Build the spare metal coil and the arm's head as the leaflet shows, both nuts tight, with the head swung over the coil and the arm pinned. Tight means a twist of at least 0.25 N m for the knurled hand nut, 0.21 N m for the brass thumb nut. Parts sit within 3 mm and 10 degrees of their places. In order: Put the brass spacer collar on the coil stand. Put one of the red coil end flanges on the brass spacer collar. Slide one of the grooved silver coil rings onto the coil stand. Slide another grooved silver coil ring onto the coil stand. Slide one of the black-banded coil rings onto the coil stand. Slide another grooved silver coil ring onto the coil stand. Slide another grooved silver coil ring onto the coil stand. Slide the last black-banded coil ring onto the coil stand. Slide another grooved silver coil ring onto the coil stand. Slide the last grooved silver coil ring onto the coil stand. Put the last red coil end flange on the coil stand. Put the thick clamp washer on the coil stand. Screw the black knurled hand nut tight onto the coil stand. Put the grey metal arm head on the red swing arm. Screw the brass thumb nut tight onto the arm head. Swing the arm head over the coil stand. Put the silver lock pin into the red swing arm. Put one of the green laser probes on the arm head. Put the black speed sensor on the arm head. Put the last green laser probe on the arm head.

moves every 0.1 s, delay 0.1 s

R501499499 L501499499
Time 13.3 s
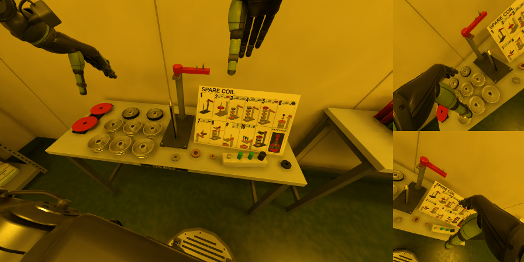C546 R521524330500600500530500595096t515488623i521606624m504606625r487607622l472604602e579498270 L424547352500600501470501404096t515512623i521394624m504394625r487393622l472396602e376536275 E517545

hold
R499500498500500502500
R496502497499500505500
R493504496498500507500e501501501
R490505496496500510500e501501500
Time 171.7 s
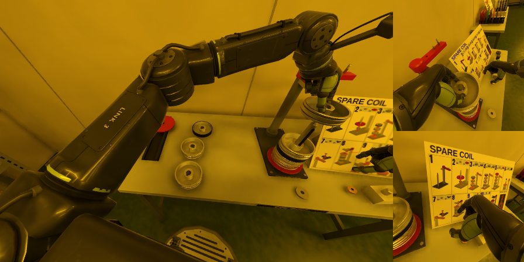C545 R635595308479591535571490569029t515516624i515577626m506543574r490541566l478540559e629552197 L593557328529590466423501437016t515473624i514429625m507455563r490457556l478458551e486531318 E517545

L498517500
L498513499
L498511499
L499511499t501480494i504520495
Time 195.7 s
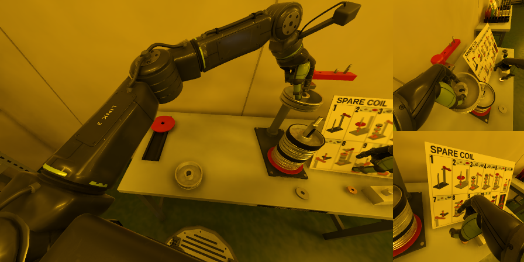C546 R635595307479591535571490569029t515516624i515577626m506543574r490541566l478540559e629552196 L585553339528590466423500436017t515476624i515431625m507455563r490458556l478458551e482530319 E517545

L524500470500500499500
L517508478
L507517489
L501520496e500506502
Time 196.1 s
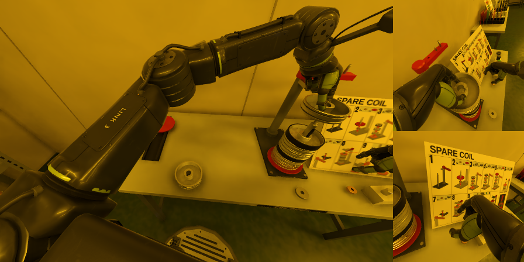C545 R635595308479591535571490569029t515516624i515577626m506543574r490541566l478540559e629552197 L593556329529590467423501436017t515476624i515431625m507455563r490458556l478458551e486531318 E517545

L498520499
L498515499
L499513499
L499512499
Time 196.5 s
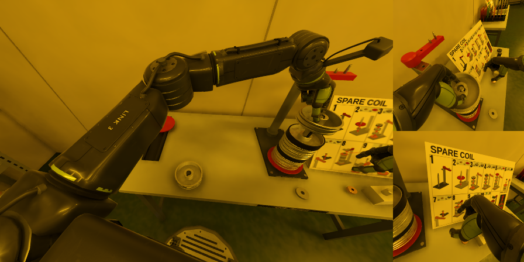C546 R635595308479591535571490569029t515516624i515577626m506543574r490541566l478540559e629552196 L594563328529590466423501436017t515476624i515431625m507455563r490458556l478458551e485533319 E517545

L498513500
L498516500
L498520500
L498516500
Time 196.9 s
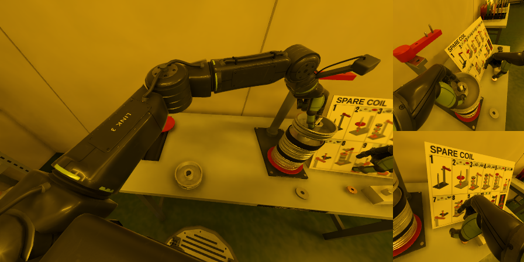C545 R635595308479591535571490569029t515516624i515577626m506543574r490541566l478540559e629552197 L594571328529590466423501436017t515476624i515431625m507455563r490458556l478458551e485537320 E517545

L498510500
L498503500
hold
L498499500t501480494r500499500
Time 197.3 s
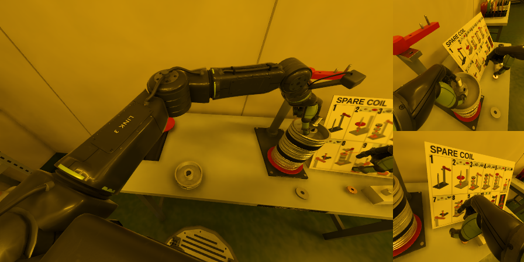C545 R635595308479591535571490569029t515516624i515577626m506543574r490541566l478540559e629552197 L594576328529590466423501436017t515476624i515432625m507455563r490457556l478458551e484540321 E517545

hold
Lt500485496i502516495
Lt500495499i501506499
Lt500501500i500499500r500501500
Lt500503500i500497500
Lt500505500i500495500
Lt500515500i500484500m500501505r500501502l500502504
Lt500513500i500486500m500502507r500501506l500501503
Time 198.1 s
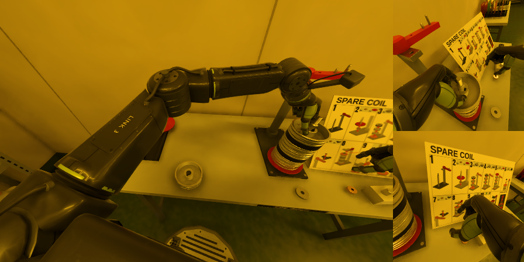C546 R635595308479591535571490569029t515516624i515577626m506543574r490541566l478540559e629552197 L594576329529590466423501436024t515480624i515427625m507455563r490458556l478458551e484540321 E517545

Lt500508500i500491500m500502508r500501505l501502506
Lm500500506l501500503
Lm500499504r500500502l500500503
Lr500500502l500500502
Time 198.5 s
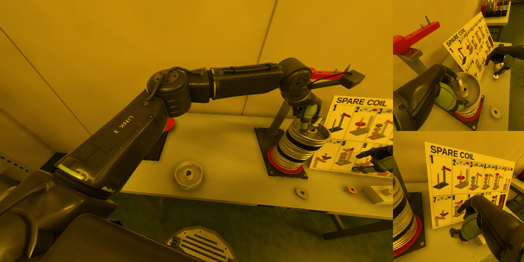C545 R635595308479591535571490569029t515516624i515577626m506543574r490541566l478540559e629552197 L594576328529590466423501436040t515491624i515415626m507457572r490459561l479460556e484540321 E517545

Lr500500502
L498497499r500500502
L496488502m500500501r500500502l501500501
L491479508r500500502
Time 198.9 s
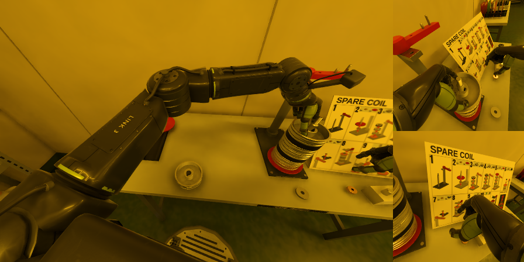C546 R635595308479591535571490569029t515516624i515577626m506543574r490541566l478540559e629552197 L593574329529590466423501436040t516491624i515415626m507456574r490459564l478460558e484539321 E517545

L479478518l500500501e487491505
L466482526500501500500l500501501e475494510
L455491522500504500500e463500514
L448500511500506500500e453504515
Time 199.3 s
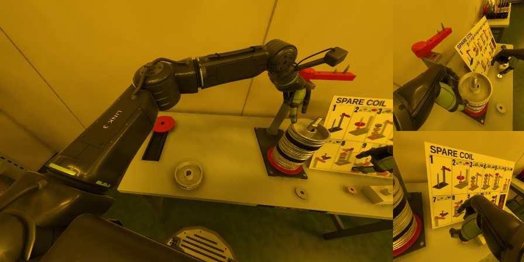C545 R635595308479591535571490569029t515516624i515577626m506543574r490541566l478540559e629552197 L580567338528590466421501438040t516491624i515415626m507456574r490459566l478461560e472537325 E517545

L446506502499506500500
L447510496499506500500
L448514492500507501500
L448516489500507501500
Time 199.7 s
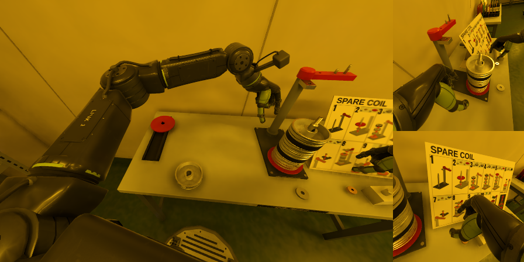C546 R635595308479591535571490569029t515516624i515577626m506543574r490541566l478540559e629552196 L557572337525590464416501446040t516491624i515415626m507456574r490459566l479461560e450542330 E517545

L449517487499507500500e453514499
L450518485499507500500e454512495
L451519484500507501500
L452521483500507501500
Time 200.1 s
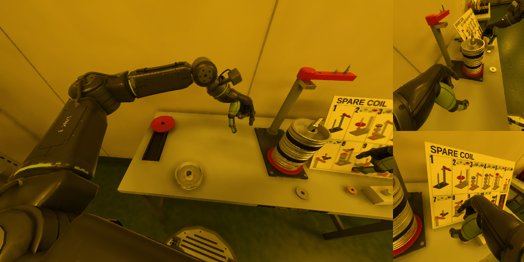C546 R635595308479591535571490569029t515516624i515577626m506543574r490541566l478540559e630552196 L535580331521590461411501454040t516491624i515415626m507456574r490459566l479461560e428548328 E517545

L453520482500507500500
L454522481499507500500
L455523480499507501500
L455524479500507501500
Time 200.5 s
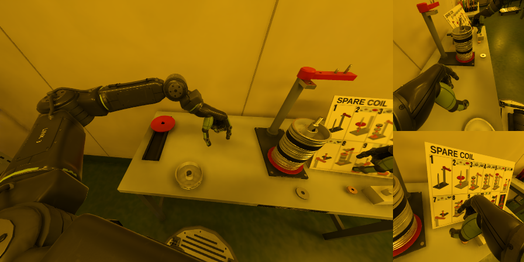C546 R635595308479591535571490569029t515516624i515577626m506543574r490541566l478540559e630552196 L515590323517590459407501463040t516491624i515415626m507456574r490459566l479461560e410555320 E517545

L456525478500507500500e464508475
L458527479499507500500
L464532482499506501500
L472534486500505501500
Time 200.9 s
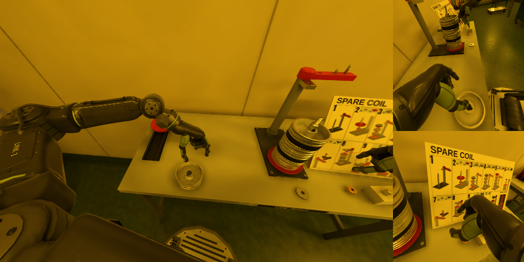C545 R635595308479591535571490569029t515516624i515577626m506543574r490541566l478540559e630552197 L497602314513590458404500472040t516491624i515415626m507456574r490459566l479461560e395559309 E517545

L484531491
L494524497500501500500
L499512500
hold
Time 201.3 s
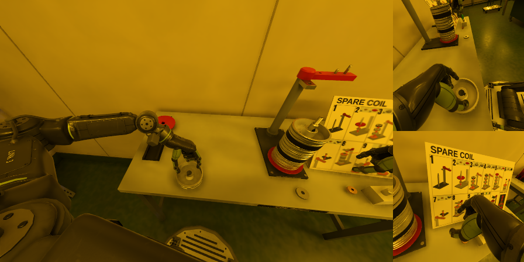C545 R635595308479591535571490569029t515516624i515577626m506543574r490541566l478540559e630552197 L493613312511590458403500475040t516491624i515415626m507456574r490459566l479461560e392563306 E517545

hold
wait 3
L500500500
L501500501
hold
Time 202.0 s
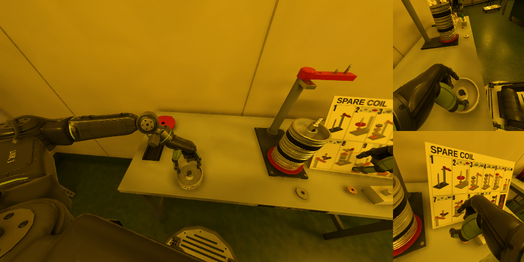C545 R635595308479591535571490569029t515516624i515577626m506543574r490541566l478540559e630552197 L493613312511590458403500475040t516491624i515415626m507456574r490459566l479461560e392563306 E517545

hold
hold
L499509500t499495500i500504500
L500519501500499500500
L500521501499498500500i500504500
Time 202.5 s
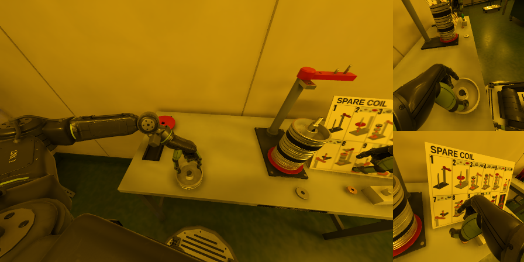C545 R635595308479591535571490569029t515516624i515577626m506543574r490541566l478540559e630552197 L493616313511590458403500474037t515489624i515417626m507456574r490459566l479461560e393564307 E517545

L499518501500498500500t500496500i500505500
L499510500i500505500
L500503500t500499500i500502500
Lt501492499i501509499m500500498r500500499l500499499
